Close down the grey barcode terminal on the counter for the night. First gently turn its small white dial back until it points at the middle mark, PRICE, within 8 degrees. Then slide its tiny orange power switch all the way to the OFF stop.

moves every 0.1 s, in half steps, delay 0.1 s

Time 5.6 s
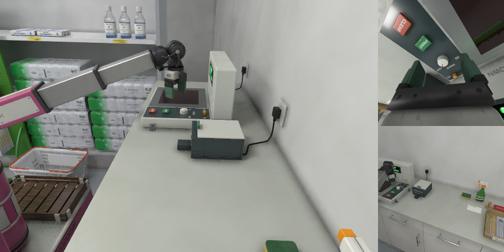C527 R488593501500600500555500584064e464552497

R532530476
R534544475
R528548480
R517544486
R508538494
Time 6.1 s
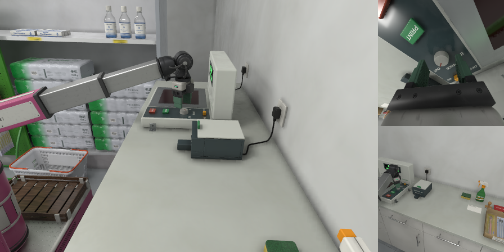C527 R496604495500600500555500584058e472560492

R502526499
R498516501
hold
R498500501
R498498501500500500476
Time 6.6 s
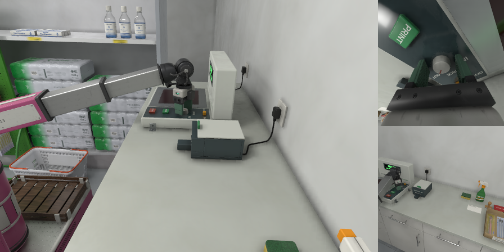C527 R497610494500600500555500584058e473567491

hold
hold
hold
R497496500
R497496500500494500500
